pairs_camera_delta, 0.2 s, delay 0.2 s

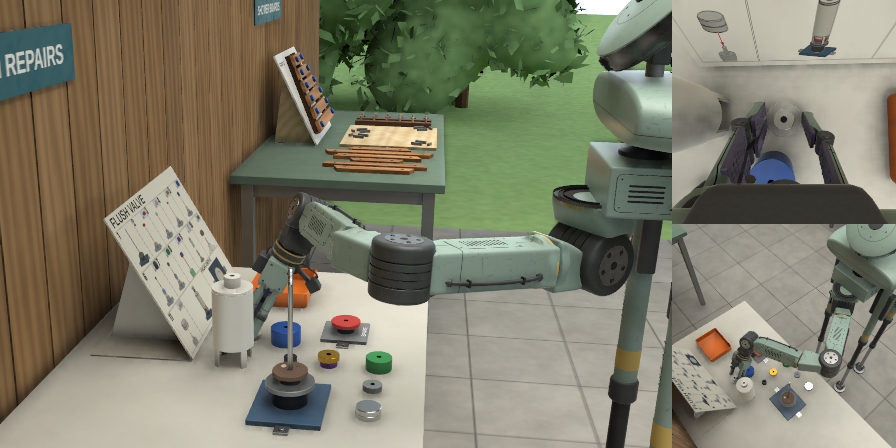R -164 186 1641, -47 83 31, 12 -28 95, 46. Base. Camera 691, 2 -96 -29

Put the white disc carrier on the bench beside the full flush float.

position x=+11 y=-18 z=-8 rotation rx=+0.1 ry=+0.0 rz=+0.0 grip=-1 | base forward=+0 left=+0 turn_left=+0.0
